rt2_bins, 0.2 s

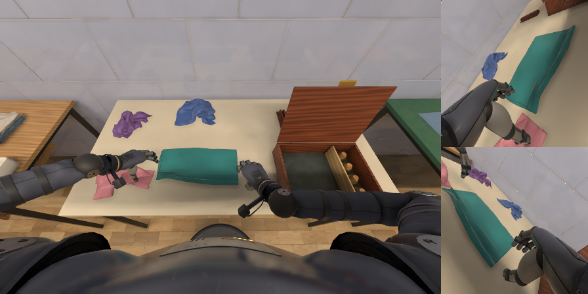R 350 -92 119, 24 10 -97, 89 38 25, 50, tips 15 14 124, 21 79 125, 4 80 125, -13 80 122, -27 82 109. L 396 313 100, 0 0 -100, -81 58 0, 92, tips 15 7 124, 21 -100 125, 4 -101 125, -13 -101 122, -27 -98 106. Base. Head 0 57. Camera 119 0 707, 54 0 -84, 0 -100 0

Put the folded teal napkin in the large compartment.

0 131 142 124 125 132 148 119 128 128 128 128 129 128 128 129 128 128 128 128 128 129 128 138 114 126 128 128 111 23 128 126 128 128 131 128 128 130 128 128 129 128 128 129 129 128 128 128 128 128
